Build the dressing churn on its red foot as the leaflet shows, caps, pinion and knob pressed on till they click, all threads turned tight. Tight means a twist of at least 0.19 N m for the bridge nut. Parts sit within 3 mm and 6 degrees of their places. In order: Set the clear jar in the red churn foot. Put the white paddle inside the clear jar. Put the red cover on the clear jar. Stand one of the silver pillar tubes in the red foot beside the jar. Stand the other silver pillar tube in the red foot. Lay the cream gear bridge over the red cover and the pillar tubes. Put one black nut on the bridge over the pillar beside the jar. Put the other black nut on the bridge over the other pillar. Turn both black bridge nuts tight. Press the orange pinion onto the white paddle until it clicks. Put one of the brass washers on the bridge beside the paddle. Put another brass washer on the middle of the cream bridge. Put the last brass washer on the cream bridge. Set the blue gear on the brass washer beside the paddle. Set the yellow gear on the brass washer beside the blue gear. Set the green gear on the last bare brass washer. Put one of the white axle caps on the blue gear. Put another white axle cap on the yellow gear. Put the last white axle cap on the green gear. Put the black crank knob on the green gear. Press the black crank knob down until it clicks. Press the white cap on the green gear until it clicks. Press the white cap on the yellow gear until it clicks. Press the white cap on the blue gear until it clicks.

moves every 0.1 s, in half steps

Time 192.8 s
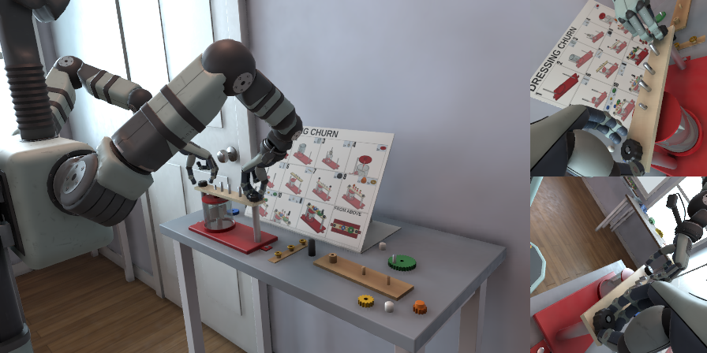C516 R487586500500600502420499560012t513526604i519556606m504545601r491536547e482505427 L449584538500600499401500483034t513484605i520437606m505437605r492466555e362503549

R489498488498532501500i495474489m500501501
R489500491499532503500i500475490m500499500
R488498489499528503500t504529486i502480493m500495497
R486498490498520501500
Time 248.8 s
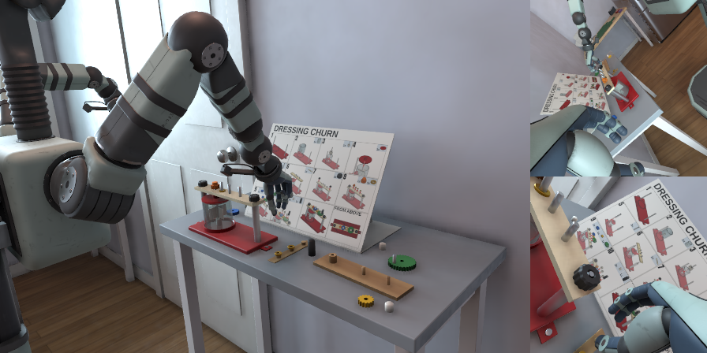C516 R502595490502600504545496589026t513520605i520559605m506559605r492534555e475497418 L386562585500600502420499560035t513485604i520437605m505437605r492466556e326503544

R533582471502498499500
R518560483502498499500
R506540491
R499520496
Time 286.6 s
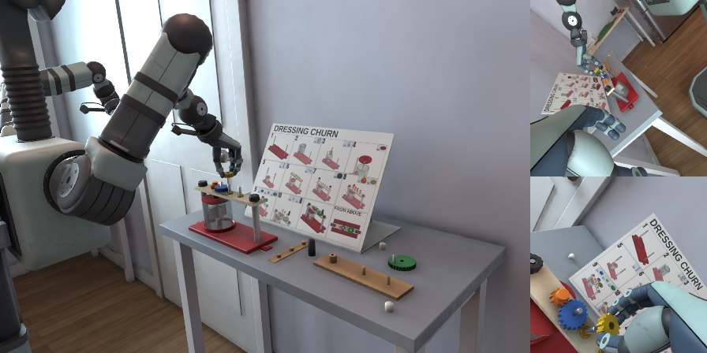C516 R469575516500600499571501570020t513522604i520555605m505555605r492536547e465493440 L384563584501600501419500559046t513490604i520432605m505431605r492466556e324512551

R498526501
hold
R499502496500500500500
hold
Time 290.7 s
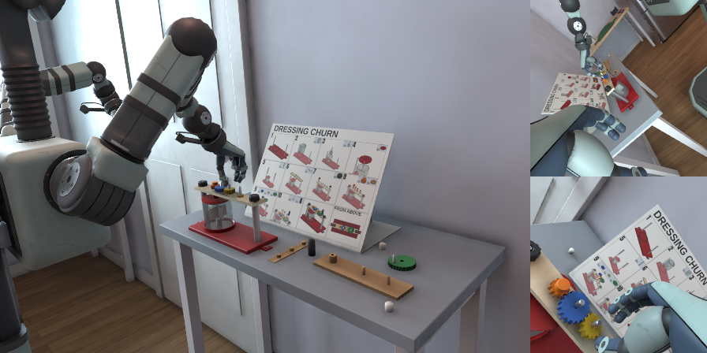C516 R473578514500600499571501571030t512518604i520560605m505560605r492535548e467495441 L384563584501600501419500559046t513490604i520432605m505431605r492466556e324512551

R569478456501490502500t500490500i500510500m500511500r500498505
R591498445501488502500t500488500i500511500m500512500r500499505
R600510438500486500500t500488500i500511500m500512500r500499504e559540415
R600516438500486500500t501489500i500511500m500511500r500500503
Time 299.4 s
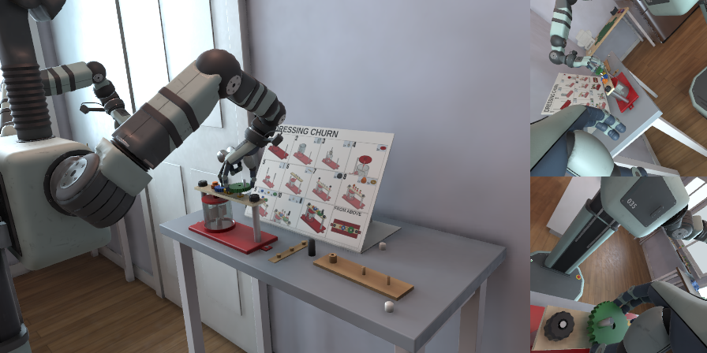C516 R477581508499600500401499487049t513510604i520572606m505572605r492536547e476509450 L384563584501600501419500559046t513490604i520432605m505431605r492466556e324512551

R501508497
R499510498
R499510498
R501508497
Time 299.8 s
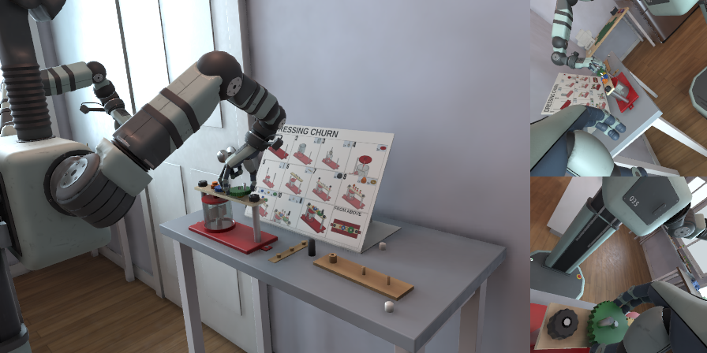C516 R477583508499600500401499487049t513510604i520572606m505572605r492536547e476509450 L384563584501600501419500559046t513490604i520432605m505431605r492466556e324512551

R501506497
R499506498
R499506498
hold
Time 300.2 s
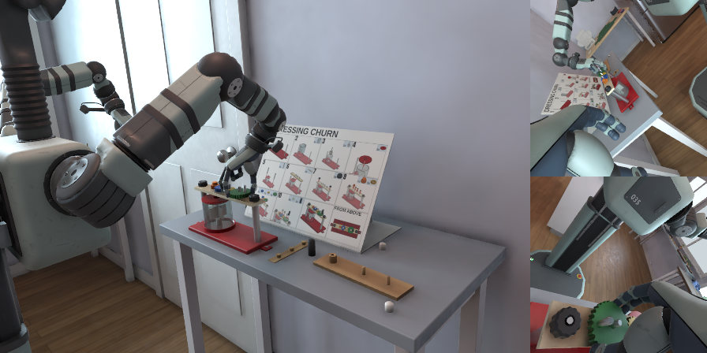C516 R477585508499600500401499487049t513510604i520572606m505572605r492536547e476510451 L384563584501600501419500559046t513490604i520432605m505431605r492466556e324512551

R501502497
R501500497
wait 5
R499498498t500509500i499496500m500495500
Rt500499500i500499500m500499500
R501498497i500501500m500501500
R501498497
R501496497t499500500i500501500m500501500
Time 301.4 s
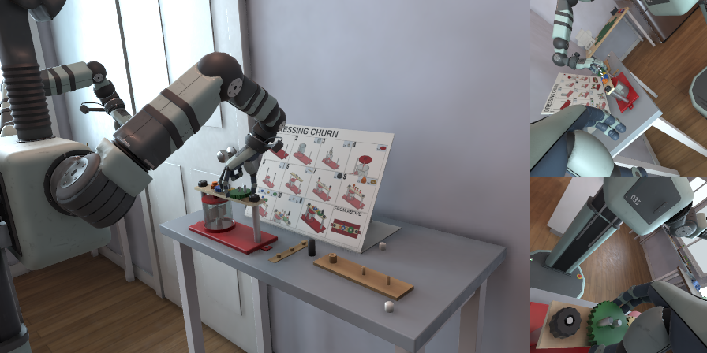C516 R477585508499600500401499487053t513508604i520573606m505573605r492536547e476510451 L384563584501600501419500559046t513490604i520432605m505431605r492466556e324512551

R501492497t500499500i500501500m500501500
R499478496t500495500i500505500m500505500
R499462496t500491500i500509500m500507500r500499504
R503448491500502500500t500493500i500506500m500505500
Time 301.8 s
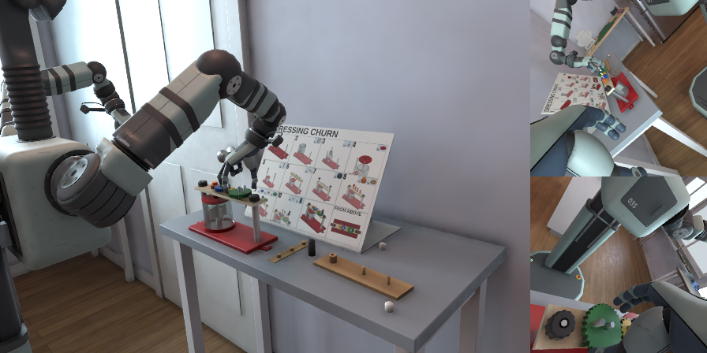C516 R477580508499600500401499487062t513504605i520578606m505578605r492536548e476508449 L384563584501600501419500559046t513490604i520432605m505431605r492466556e324512551

R513444479500508500500t499503500i500499500m500497500r500498508
R531466456500518500500t499509500i500492500m500492500
R548496435501528502500t500511500i500490500m500489500
R559516420501536502500t500511500i500490500m500489500
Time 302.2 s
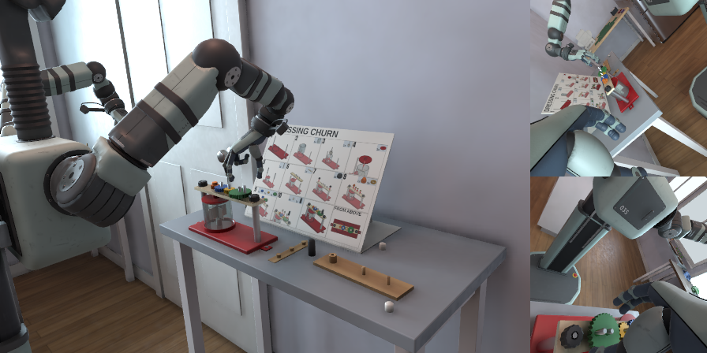C516 R482573502500600500400500497055t512507605i520576606m505574605r492534555e477504439 L384563584501600501419500559046t513490604i520432605m505431605r492466556e324512551

R565526414501540502500t500510500i500490500m500489500
R567530412499540503500t500508500i500490500m500495500
R565530414498538501500t500502500i500495500m500495500
R565530414500540500500t500502500i500495500m500497500
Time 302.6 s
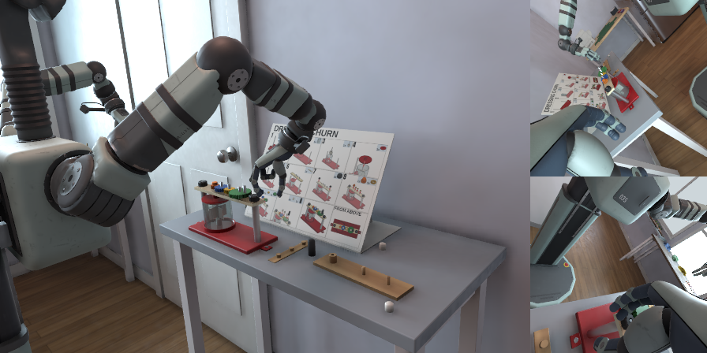C516 R498580482498600501404498529032t513518605i520563606m505563605r492534556e482505423 L384562584501600501419500559046t513490604i520432605m505431605r492466556e324512551

R565528414501540502500t500503499i500497499
R567528412501540502500t500501500
R567530412500540500500t500501500i500499500
R565530414500538500500
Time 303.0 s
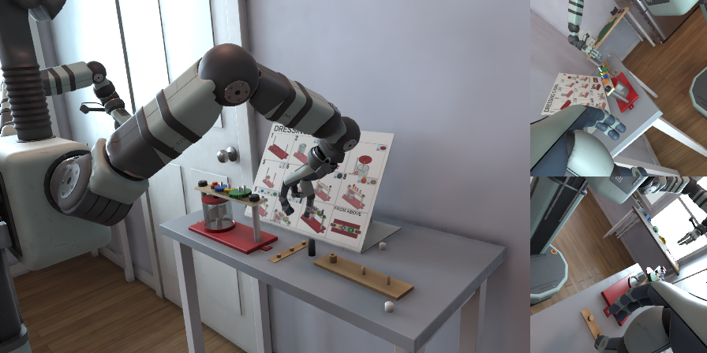C516 R513586464498600502418497557028t513519605i520560605m505560605r492534556e485508409 L384562584501600501419500559046t513490604i520432605m505431605r492466556e324512551

R565530414500538500500
R565528414500540500500
R565528414500540500500
R563530415500538500500
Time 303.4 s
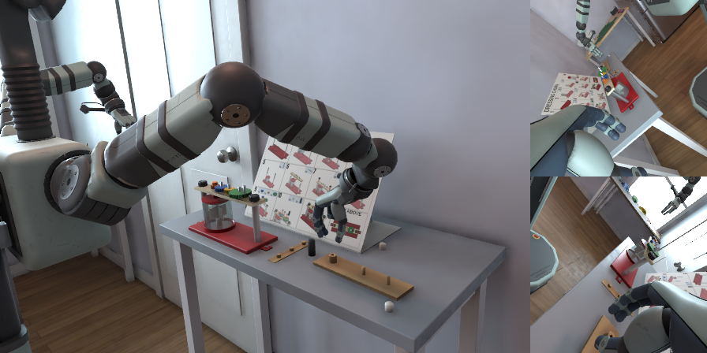C516 R528593445498600503438496579028t513519605i520560606m505560605r492534556e486515398 L384562584501600501419500559046t513490604i520432605m505431605r492466556e324512551

R563530415501538502500
R564530416503540501500
R563532417502538499500
R552538430500532500500
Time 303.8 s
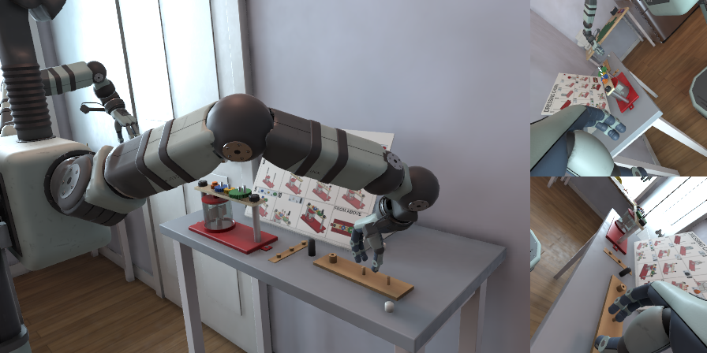C516 R541599429498600505461495592028t513519605i520560606m505560605r492534556e488526390 L384562584501600501419500559046t513490604i520432605m505431605r492466556e324512551

R539544447500524500500
R522542471499514498500
R507534488499506498500
R499518498
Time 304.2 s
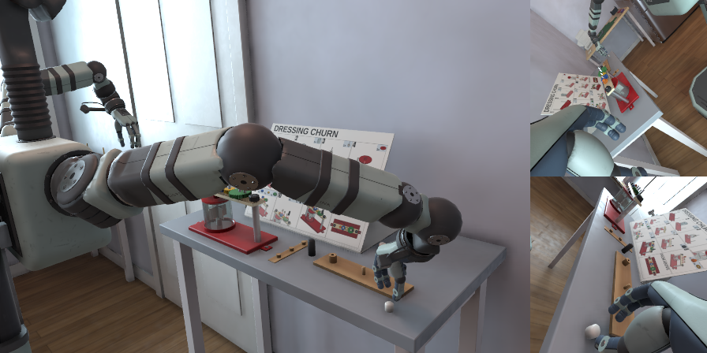C516 R548609420499600505475495597028t513519605i520560606m505560605r492534556e491535388 L384562584501600501419500559046t513490604i520432605m505431605r492466556e324512551

hold
hold
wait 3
R497496502
R495496503
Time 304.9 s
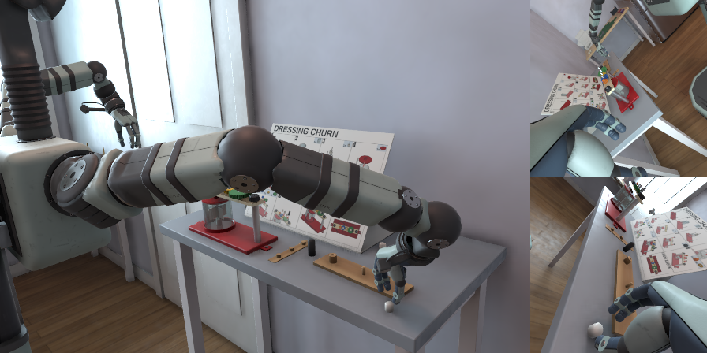C516 R548610420499600505475495597028t513519605i520560606m505560605r492534556e491535388 L384562584501600501419500559046t513490604i520432605m505431605r492466556e324512551

hold
hold
hold
R496506498
R498512497
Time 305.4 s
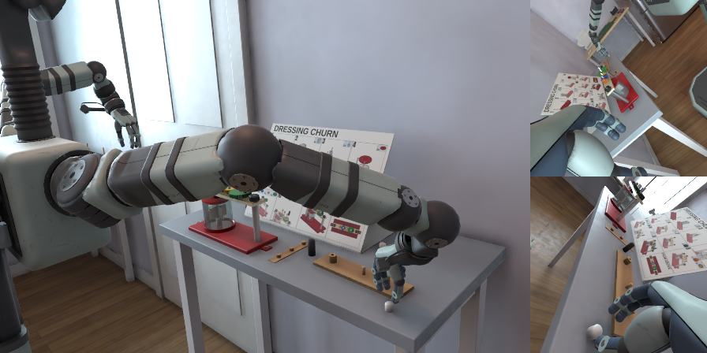C516 R548610420499600505475495597028t513519605i520560606m505560605r492534556e491535388 L384562584501600501419500559046t513490604i520432605m505431605r492466556e324512551

R498518497
R496522498t500502500i500497500m501498500
R497520499t500504500i500495500m501495500
R497514499t500504499i500497499m500498499
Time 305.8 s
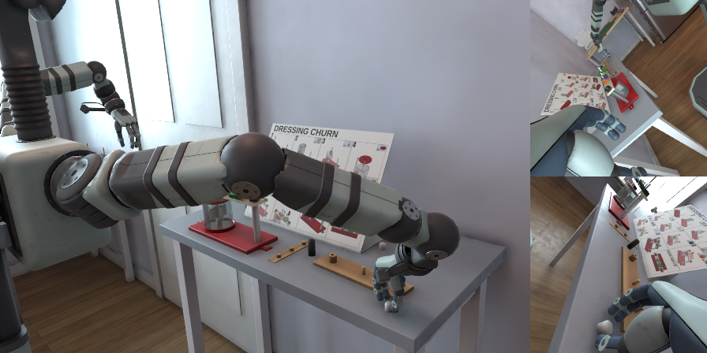C516 R548614420499600505475495597026t513520605i520558606m505559605r492534556e492538388 L384562584501600501419500559046t513490604i520432605m505431605r492466556e324512551

R497510499t500501500i500498500m500499500
R497506499t500501500i500499500m500499500
Rt500505499i500496500m500497500r500500499
Rt501511497i499494498m500494498r500500497
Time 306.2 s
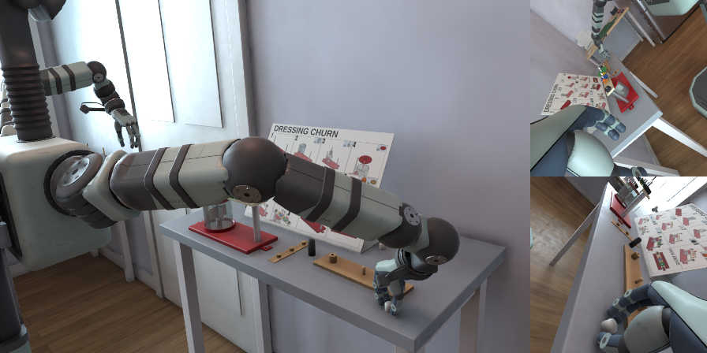C516 R548616420499600505475495597019t513523604i520555605m505556605r492534555e492539389 L384562584501600501419500559046t513490604i520432605m505431605r492466556e324512551

Ri499494498
Rt501509497i499495498m500495498
Rt501508498i499494499r500500498
Rr500500498
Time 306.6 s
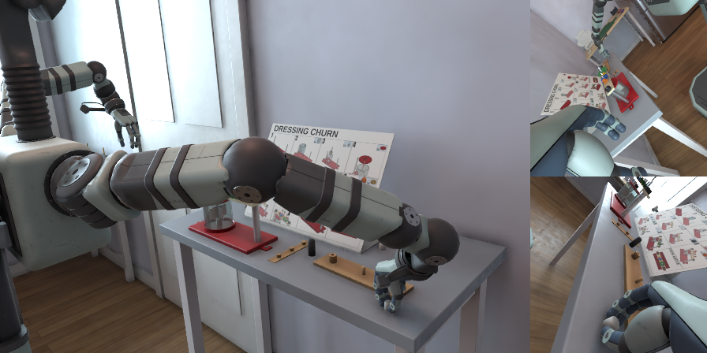C516 R548617420499600505475495597009t513530603i519552604m505552603r492534552e492539389 L384562584501600501419500559046t513490604i520432605m505431605r492466556e324512551

Rt500506499i500495499m500498500r500500498
Rt500504499i500496499r500500498
Rt500505499i500495499r500500498
R497494499m500497500r500500498
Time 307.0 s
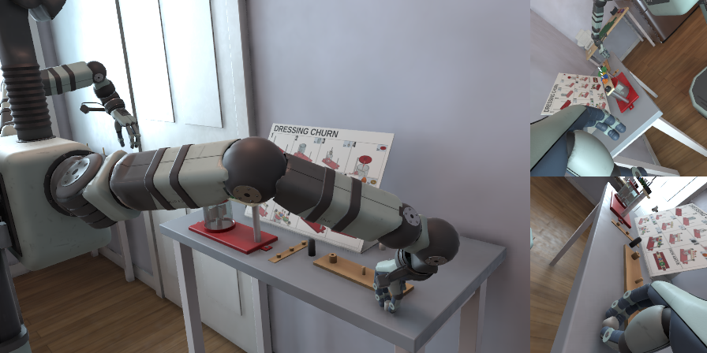C516 R548617420499600505475495597009t513529603i520551605m505552604r492534550e492539389 L384562584501600501419500559046t513490604i520432605m505431605r492466556e324512551

R495480503500502500500r500501498
R489464509500504500500
R473454528500508500500t500507498i499495499m500497499e481456482
R456450549502512499500
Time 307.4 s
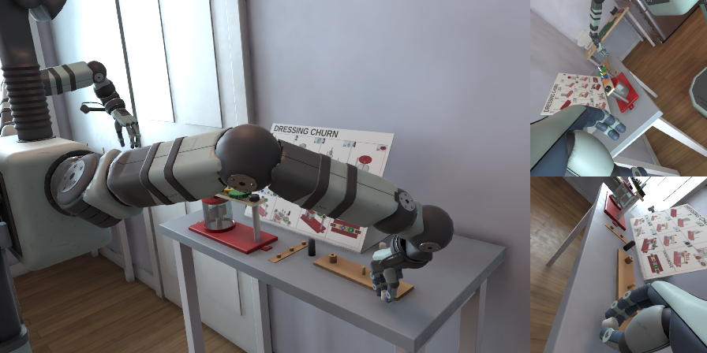C516 R546611423499600505479495598009t513529604i520550605m506551605r492535548e489533386 L384562584501600501419500559046t513490604i520432605m505431605r492466556e324512551

R438452570500516500500t500508498m499496499r500501499
R428454584500520500500t501510497i499494498m499496498
R423454590500522500500t501511497m500495498
R422454593500522500500t501511496i498493497r500501500e469446497
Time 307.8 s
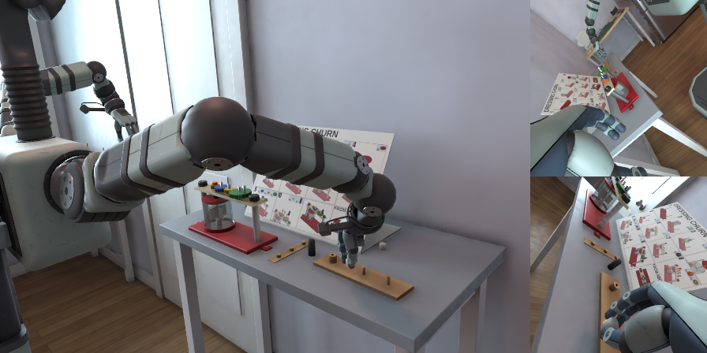C516 R531601440500600505493495600008t513530604i520549605m505550604r492536547e481523378 L384562584501600501419500559046t513490604i520432605m505431605r492466556e324512551

R424456591500522500500t501512496m500494498e472420530
R422456593501522502500e474416548
R421456594503522501500e476428547
R423456590503522501500e478446543
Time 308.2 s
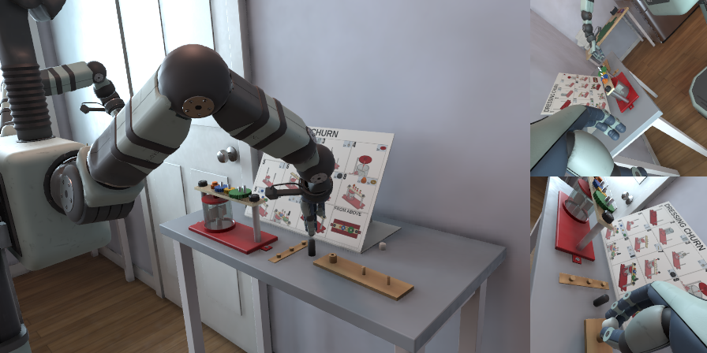C516 R515592460501600504510496599007t513530604i520549605m505550605r492536547e475506386 L384563584501600501419500559046t513490604i520432605m505431605r492466556e324512551

R424456589501522502500
R424456589501522502500
R426458590500522500500
R424458591502522499500
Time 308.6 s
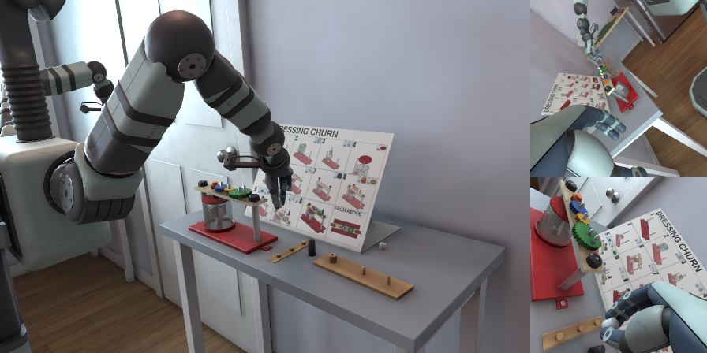C516 R499582479502600504526496596007t513530604i519549605m505550605r492536547e469495399 L384562584501600501419500559046t513490604i520432605m505431605r492466556e324512551

R423456590503524501500
R424458589501524502500
R426462590501522502500
R426468590501522502500
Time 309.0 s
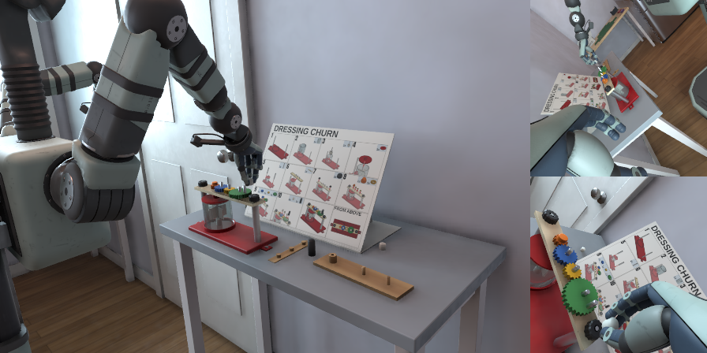C516 R482574499503600504542495591007t513530604i519549605m505550605r492536547e457485418 L384563584501600501419500559046t513490604i520432605m505431605r492466556e324512551

R424474591503524501500
R427482589503524501500
R441500573500520500500t501510497i499494499m500495498
R457518550500514500500t501511496i499494498
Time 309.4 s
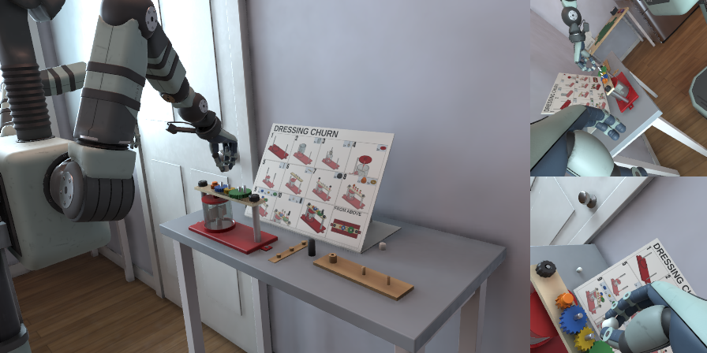C516 R466571518503600504556495583008t513530604i520550605m505550605r492536547e442482438 L384563584501600501419500559046t513490604i520432605m505431605r492466556e324512551

R478530524t501510497
R493530507503502501500t500508498i499495498m500496498
R501520497
hold
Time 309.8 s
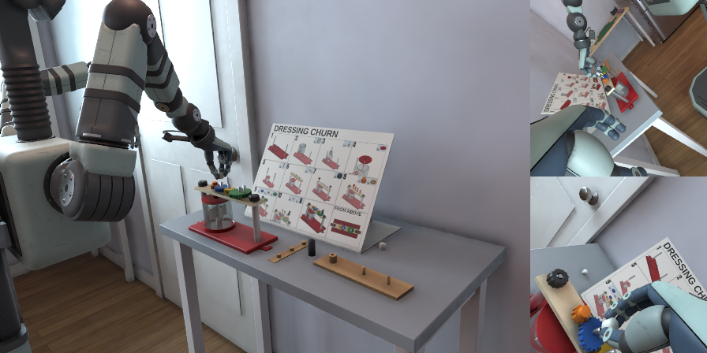C516 R463577522503600504559495581008t513529604i520549605m505550605r492536547e440484445 L384563584501600501419500559046t513490604i520432605m505431605r492466556e324512551

hold
hold
hold
hold
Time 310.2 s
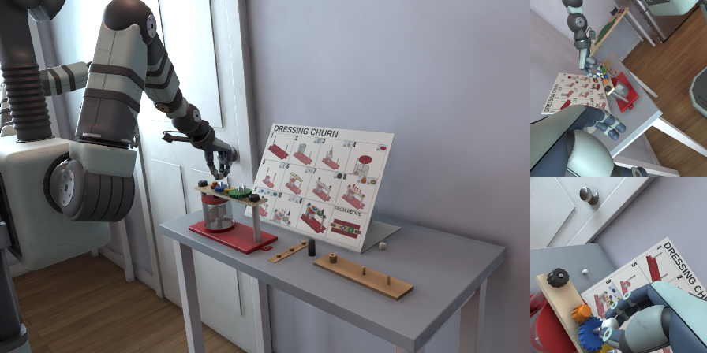C516 R463577522503600504559495581008t513529604i520549605m505550605r492536547e440484445 L384563584501600501419500559046t513490604i520432605m505431605r492466556e324512551

R502498496
R504498495
hold
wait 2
R499500496
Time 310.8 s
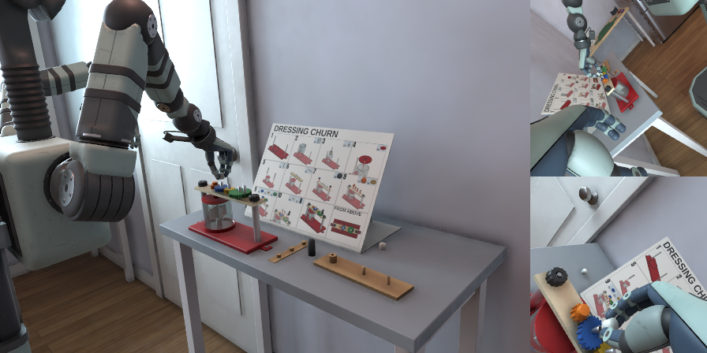C516 R464577522503600504559495581008t513529604i520549605m505550605r492536547e441484445 L384563584501600501419500559046t513490604i520432605m505431605r492466556e324512551

R498502497498500501500
R496504498
R496506498
R498508497
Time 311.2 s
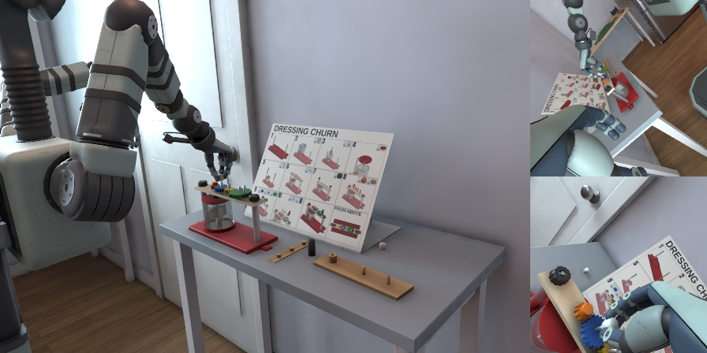C516 R463578522503600503559496581008t513529604i520549605m505550605r492536547e441485445 L384563584501600501419500559046t513490604i520432605m505431605r492466556e324512551

R501508497
R501508497
R501506497
R499506496
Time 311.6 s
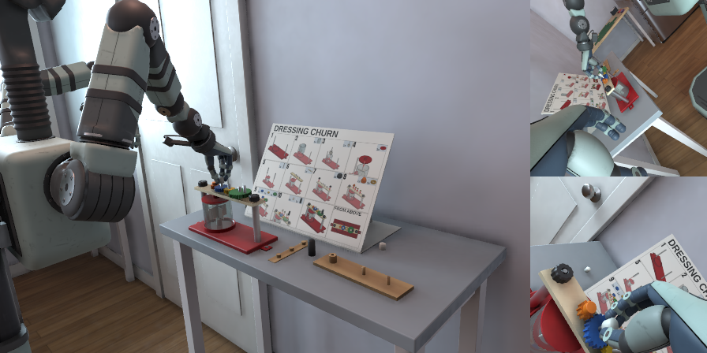C516 R463580522503600503559496581008t513529604i520549605m505550605r492536547e441485447 L384563584501600501419500559046t513490604i520432605m505431605r492466556e324512551

R499508496
R501508497
R501508497
R501506497
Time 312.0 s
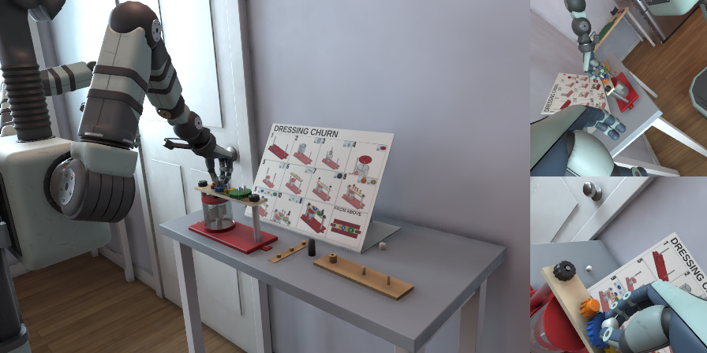C516 R463582522503600503559496581008t513529604i520549605m505550605r492536547e441486448 L384563584501600501419500559046t513490604i520432605m505431605r492466556e324512551

R499504496
hold
R501498497t500510496
Rt500511496m500495498
hold
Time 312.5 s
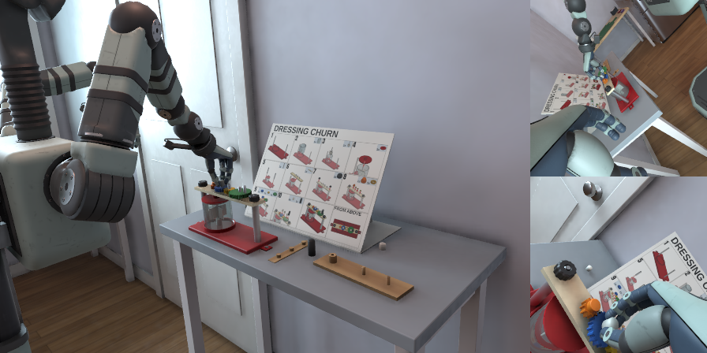C516 R463582522503600503559496581008t513530604i520550605m505550604r492536547e441486448 L384563584501600501419500559046t513490604i520432605m505431605r492466556e324512551

hold
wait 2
Rt500508498i499496499m500496499 L523508494500496500500t500498500i500502500m500502500
Rt500503499i500499499m500499499 L548518490500490500500t500495500i500505500m500505500
R501498497t500499500i500501500m500501500 L572530486500484500500t500495500
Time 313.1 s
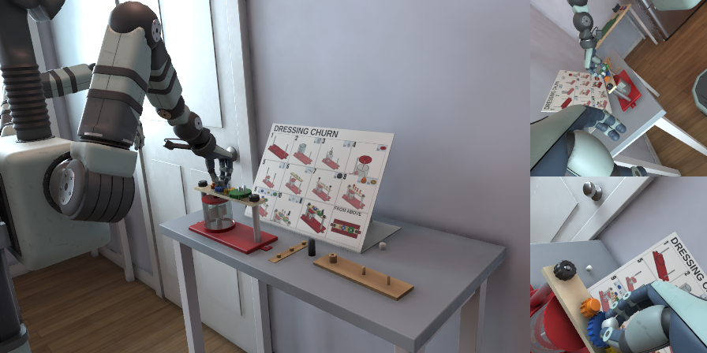C516 R463582522503600503559496581008t513529604i520550605m505550605r492536547e441486448 L389565583501600501417500556043t513488604i520433605m505433605r492466556e324514552

L590538483499480498500t500495500i500505500m500505500
R499496496t500499500i500501500m500501500 L600542484499478498500t500496500i500504500m500505500
R499492496i500501500m500501500 L604542484501476497500t500496500i500504500
R499478496t500497500i500503500m500503500 L608542481501476497500t500498500i500501500m500501500
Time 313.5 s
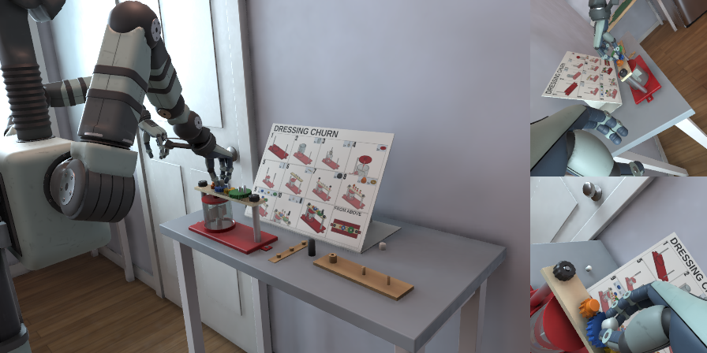C516 R463581522503600503559496581012t513528604i520552605m505552605r492536547e441486447 L410574581501600500409501542031t513483604i520439605m505439605r492466556e330520558

R503462493t500494500i500507500m500507500r500499502 L608544481501476497500t500493499i499503500m500503499r500500499
R511452481500492500500m500506500r500499504 L609544483501476497500t500499500i500501500m500501500r499500500
R522452464500484500500t500496500i500504500m500503500r500499504e536488435 L608544481501476497500t500496499i500502500m500503500r500500499
R540466437498474501500r500499505e570498410 L608544481501476497500t500502500i500499500m500500501r500500501
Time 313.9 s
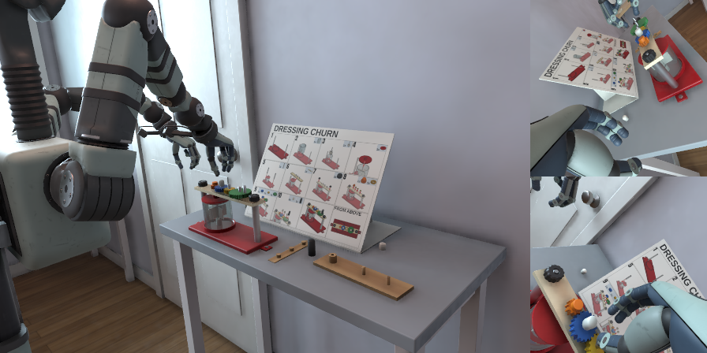C516 R465572518503600504554495584023t513522604i520558605m505558605r492535550e444483437 L433583578503600500403503526026t513479604i520441605m505441605r491466555e345522562

R553480417498464501500r500499504e582510393 L609544483501476497500
R560488410498460501500t500499500r500499504 L609544483501476497500
R559488408498458501500 L606542482501478497500
R557488409497458499500 L605544485501478497500
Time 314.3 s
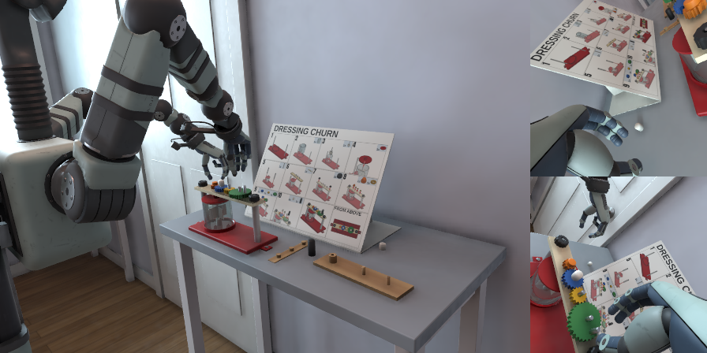C516 R479568500501600503528497596024t513521604i520558605m505558605r492534555e460486413 L457593575504600500400504508028t513481604i520440605m505441606r492466556e365526562

R556488410497458499500e552552394 L603546485502478496500r500500499e599542482
R558488411497458499500e568584390 L580552487502482496500
R560490410497458499500e571604400 L557556491501486497500
R560490410497458499500e554598423 L530546494
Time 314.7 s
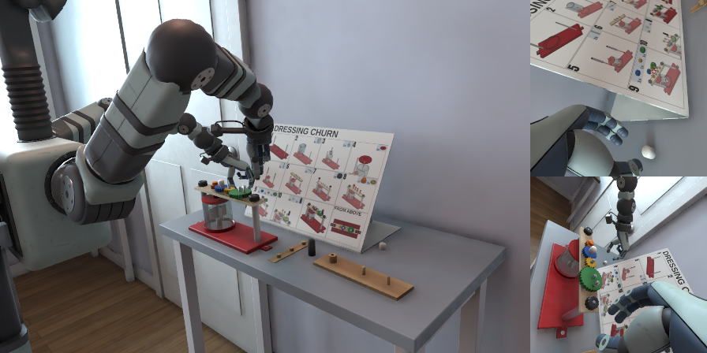C516 R492566481500600502497498600024t513521604i520558605m505558605r492534556e473503389 L475605573506600500400506495028t513481604i520440605m505441606r492466555e382535559

R558488411496458498500e534574451 L509534496
R556486410496458498500e519546475 L498518501
R555484413496460498500e507514496
R557486412496460498500e503488515
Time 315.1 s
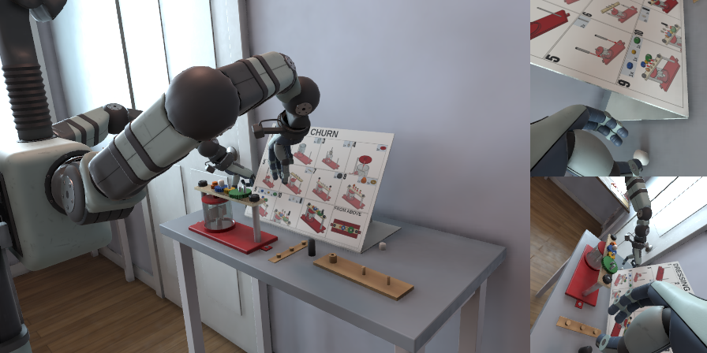C516 R505564462499600501467498594024t513521604i520558605m505558605r492534556e478515381 L477609572506600501400506494028t513481604i520440605m505441606r492466555e384538559

R556488415496462498500e504472536
R546490431496468498500e504468545 L497498499500498500500
R531490453496476498500e502466547
R515492476
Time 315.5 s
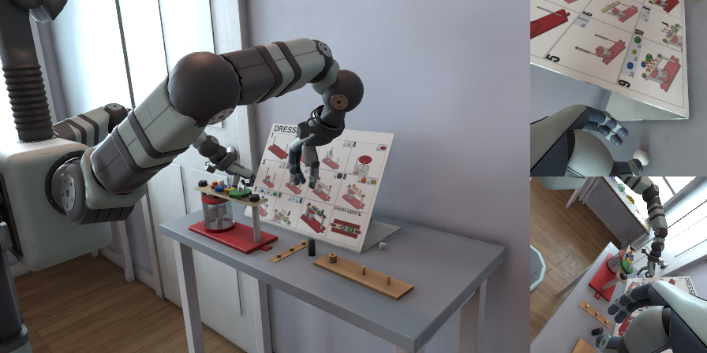C516 R515562447500600501445499584024t513521604i520558605m505558605r492534556e478509387 L477609572506600501400506493028t513481604i520440605m505441606r492466555e384538559

R502494492
hold
hold
hold
